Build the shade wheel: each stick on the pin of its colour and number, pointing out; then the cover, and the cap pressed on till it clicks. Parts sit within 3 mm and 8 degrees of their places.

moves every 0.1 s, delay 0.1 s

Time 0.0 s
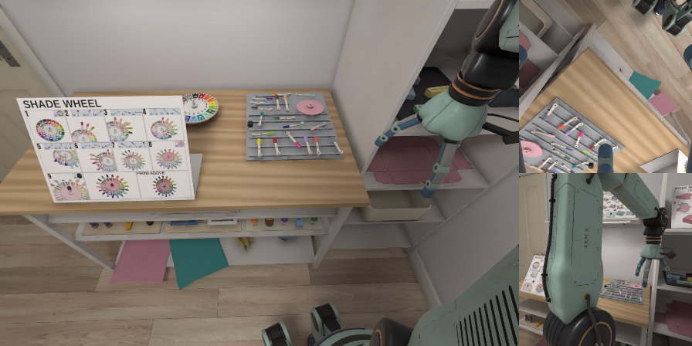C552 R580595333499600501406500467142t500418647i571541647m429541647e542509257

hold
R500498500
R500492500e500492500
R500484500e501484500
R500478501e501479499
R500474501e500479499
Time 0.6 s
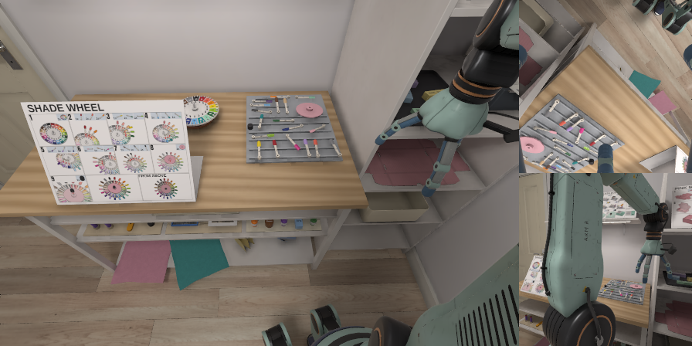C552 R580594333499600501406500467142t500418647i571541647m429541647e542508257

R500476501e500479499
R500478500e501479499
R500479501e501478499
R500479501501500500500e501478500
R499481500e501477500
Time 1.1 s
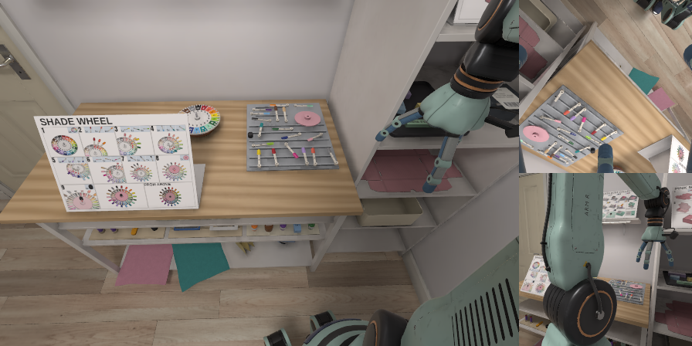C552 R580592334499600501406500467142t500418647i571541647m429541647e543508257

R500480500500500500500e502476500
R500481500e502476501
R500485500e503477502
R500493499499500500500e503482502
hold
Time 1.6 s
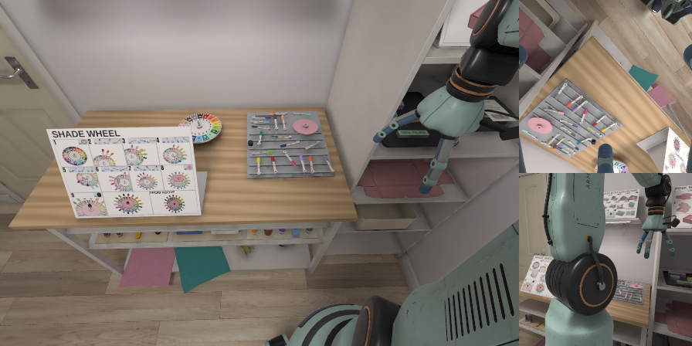C552 R579596334499600501406499467142t500418647i571541647m429541647e544508258

R501502499
hold
hold
R499498501
B501501500
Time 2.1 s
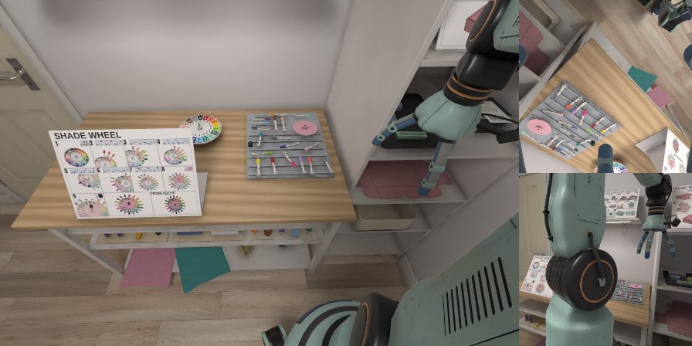C552 R579596334499600501406499467142t500418647i571541647m429541647e544508259

B504504500
B507508500
B511512500
B516517500
B520521500
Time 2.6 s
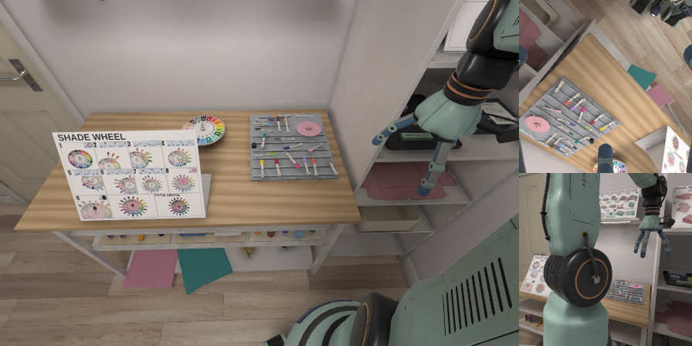C552 R579596335499600501406499467142t500418647i571541647m429541647e545508258

B523525500
B525527500
B528530500
B530532500
B532535500
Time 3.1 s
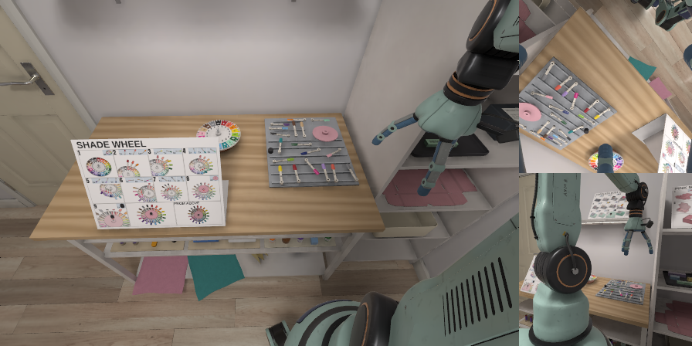C552 R579596334499600501406499467142t500418647i571541647m429541647e543508259

B533536500
B534537500
B534537500
R500500500 B534537500
B534536500
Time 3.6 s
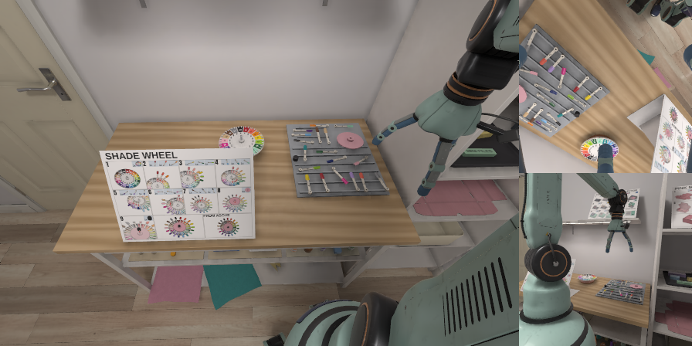C552 R579596334499600501406499467142t500418647i571541647m429541647e546508258

B533535500
B530533499
B528530499
B526528500
B523525500
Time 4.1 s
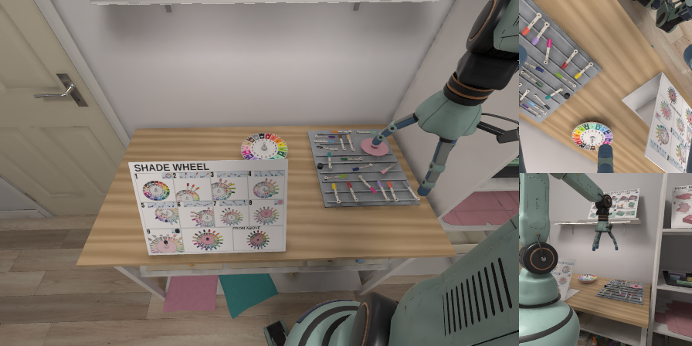C552 R579596334499600501406499467142t500418647i571541647m429541647e544508259

B519521500
B516517500
B512513500
B508509500
B504504500
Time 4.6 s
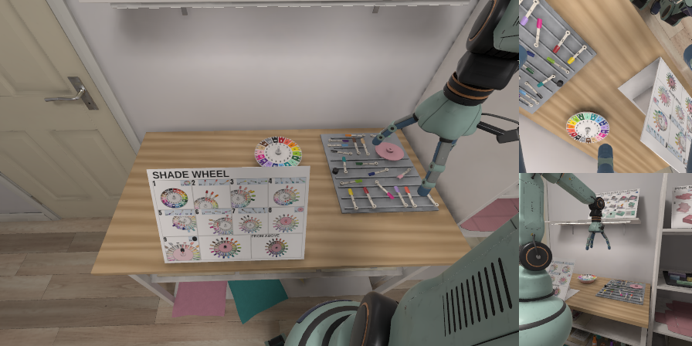C552 R580596334499600501406500467142t500418647i571541647m429541647e544508258

hold
hold
hold
hold
Rt500501500i499500500m501500500
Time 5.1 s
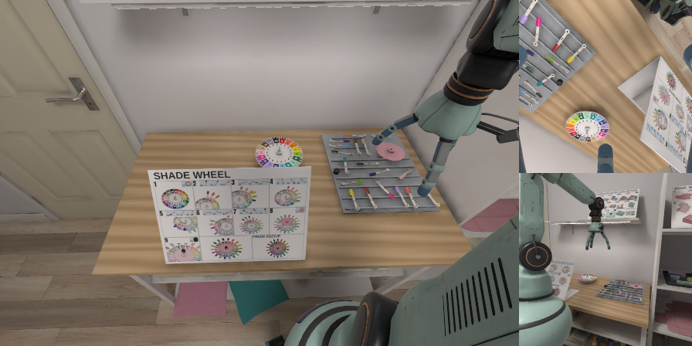C552 R579595334499600501406499467142t500418647i571541647m429541647e544508259

R501502501500502500500t500512500i490494500m510494500
R503504502500504500500
R505507503500507500500t500511499i491495499m509495499
R506510504500511500500t500507499i491495499m509495499
R508514506500515500500t500506500i490495500m510495500
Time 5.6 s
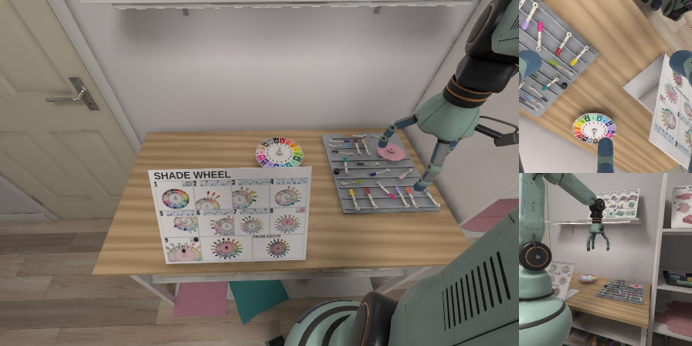C552 R581599336499600501402499478119t500432646i558534647m442534647e545508261

R510516508500517500500t500505500i490494500m510494500
R511517508500518500500t500506500i489494500m511494500
R511517508500518500500t500507500i490494500m510494500
R510518507500518499500t500508500i490494500m510494500
R510518507500518499500t500508500i490494500m510494500
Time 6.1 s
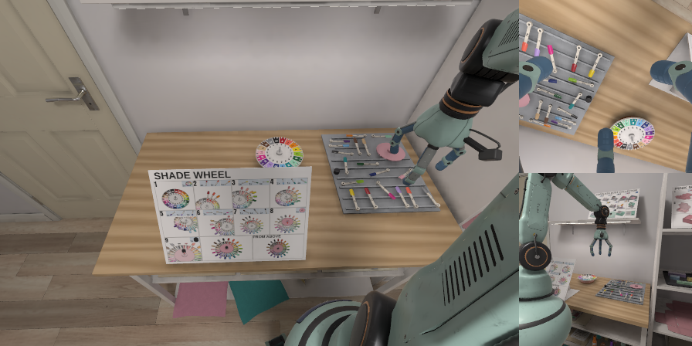C552 R587608340499600500401499512089t500442647i543525647m457525647e549509270

R510518508500517500500t500508500i490494500m510494500
R510518508500517500500t500509500i490494500m510494500
R510518507500517499500t500510500i490494500m510494500
R510518507501517499500t500512500i490494500m510494500
R510519507501517500500t500512500i489494500m511494500
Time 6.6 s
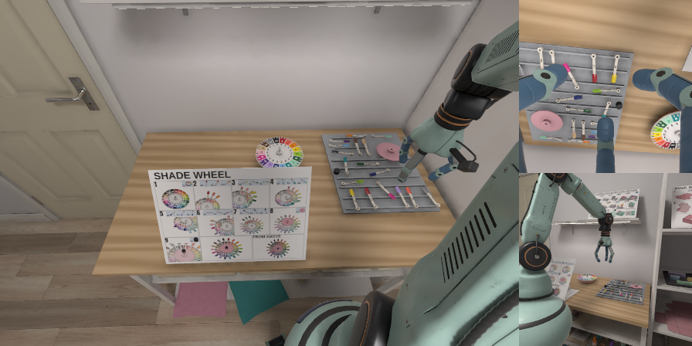C552 R593619344500600500412499547053t500459647i527516647m473516647e555512279

R510520507500517500500t500512500i489494500m511494500
R510520507500516500500t500512500i495497500m505497500
R510520507500516500500t500512500i495497500m505497500
R510520507500516499500t500512500
R509520507500516499500t500505498i490494496m510494496
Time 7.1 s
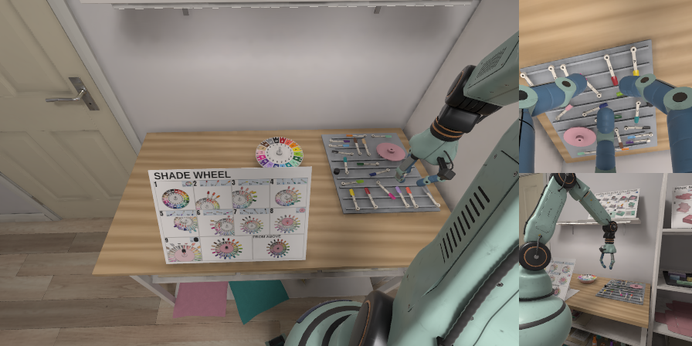C552 R599631348500600500431500572027t500477647i518510647m482510647e561516288

R509520507501516500500t500504500i499499500m501499500
R509521507501516500500t500506498i492495496m508495496
R509522506500515500500t500514495i486492492m514492492
R509522506500514499500t500500501i503502501m497502501
R508523506500514499500
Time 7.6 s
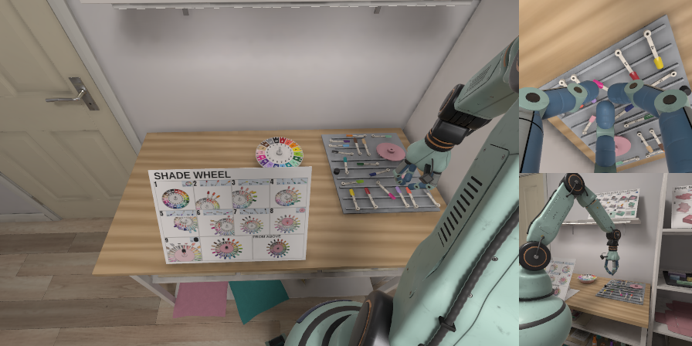C552 R604643352500600500455500589009t500485644i510505643m490505643e567521297

R508523506500514500500
R508523506501514500500
R507523506501513500500
R507524505500512499500
R507524505500511499500
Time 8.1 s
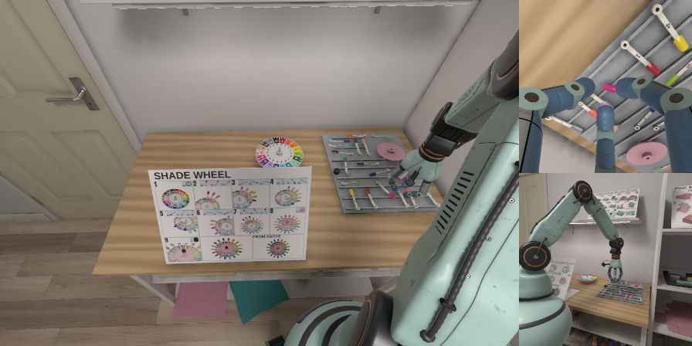C552 R608656355500600499478501598024t500480647i517510646m483510646e573529305

R506524505501510500500
R505525504501510500500
R505526503500509500500
R504525503500507500500
R503522502500505500500
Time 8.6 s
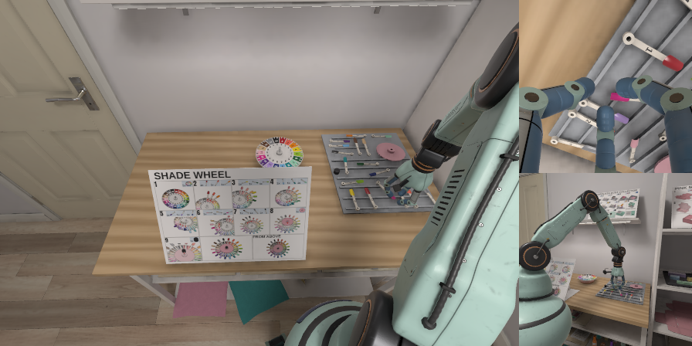C552 R611670357500600500495500600024t500480647i517510646m483510646e579538313

R502517501
R500512501501501499500
R500507501501501499500
R500503500
hold
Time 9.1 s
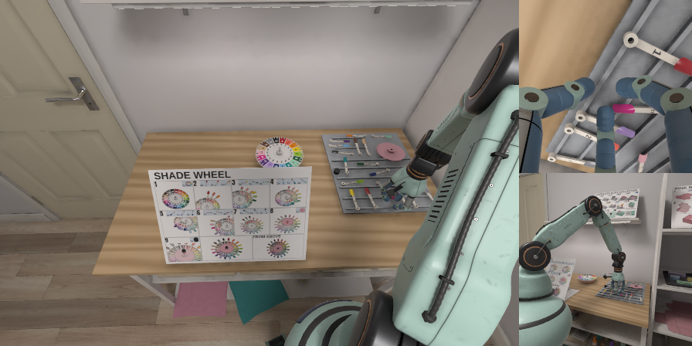C552 R611675357500600500497500600024t500480647i517510646m483510646e581541316

hold
R500502500
R500504500
R501507501
R501510501500501500500
R501511500
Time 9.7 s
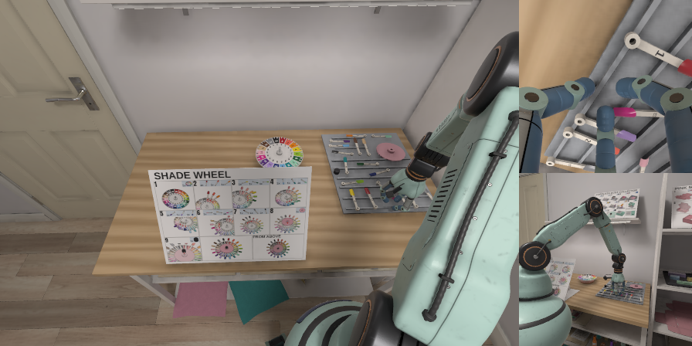C552 R611678357500600500497500600024t500480647i517510646m483510646e582543317

R500511500
R500508500
R500505500
hold
R500501500
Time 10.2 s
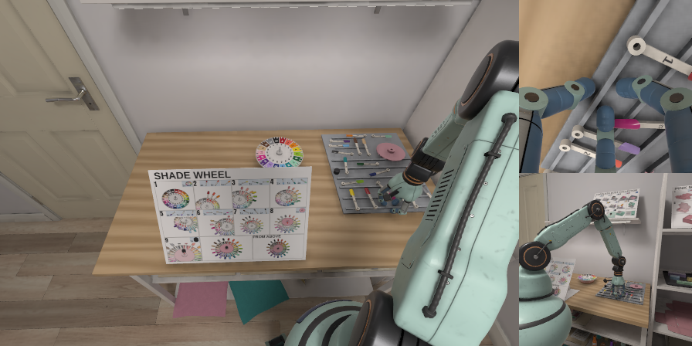C552 R611681357500600500498500600024t500480647i517510646m483510646e583546318

Rt500505500i496498501m504498501
hold
Rt500506500m504498500
Rt500505500i495497500m505497500
Rt500505500i494497500m505497500
Rt500505500i494497500m505497500
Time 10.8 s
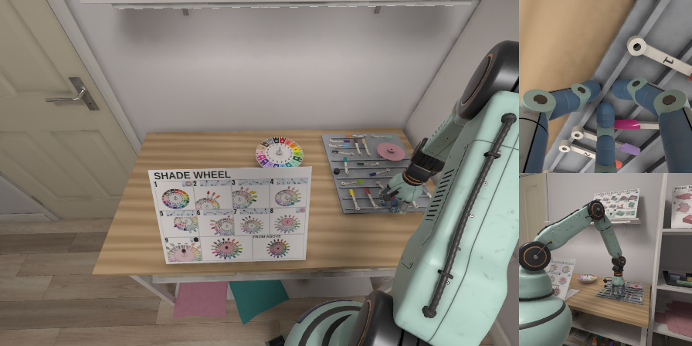C552 R611682357500600500498500600010t500487647i511507648m488507647e583546319

Rt500500499i494496499m506496499
Rt500500499i494495499m506496499
Rt500502499i496497499
Rt500514494i486491490m514491490
Rt500523488i475485479m524485480
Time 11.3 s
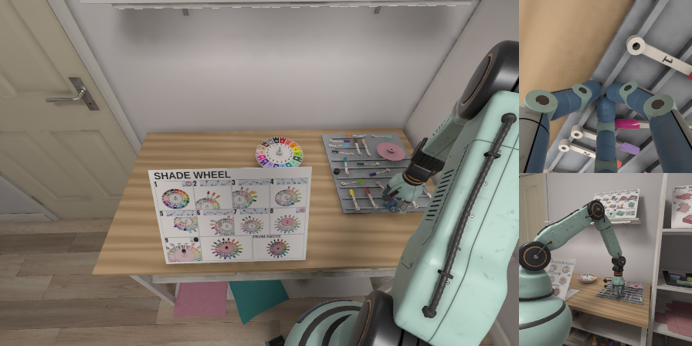C552 R611681357500600500498500600003t500488647i506505648m493505647e583546318

Rt500529481i468480469m531481470
Rt500524485i474484476m526484477
Rt500518488i475485479m524485479
Rt500519488i475484478m525485479
R500502499t500520487i474484477m526484477
R500502498t500520486i473483475m526484476
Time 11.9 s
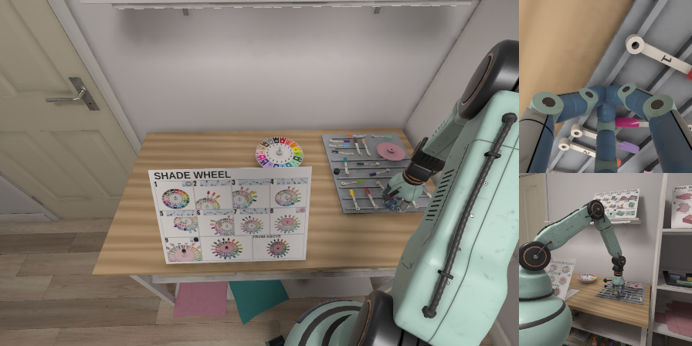C552 R611681357501600500498500600000t500494645i505504646m495504646e583545318

R500502497t500521485m527483475
R500502496t500522485i472482473m528483474
Ri471482472m529482473
Rt500496502i502500501m502498501
Rt500505498i490493494m510493494
Rt500514491i478486483m521486483
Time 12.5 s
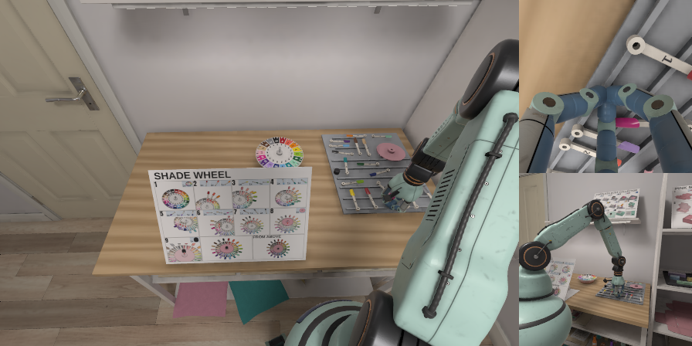C552 R612681357501600501498499600000t500493645i506505646m495505647e583545318

R500502497t500523484i468480470m530480470
R500502496
R500501494t500521485
R500501493
R499502493m529481472
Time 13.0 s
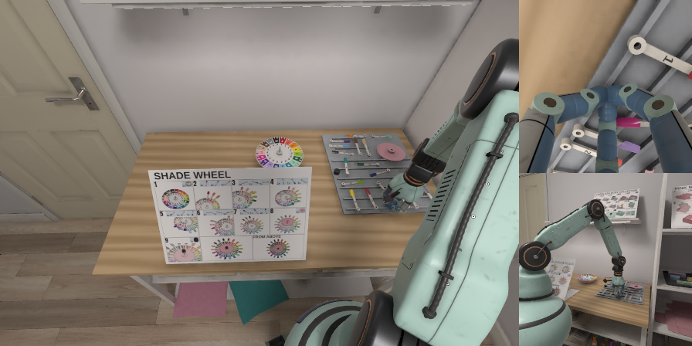C552 R612681356501600501498499600000t500495644i505505646m495505646e583545317

R499502493
R500502493
R500501492
R500501492
hold
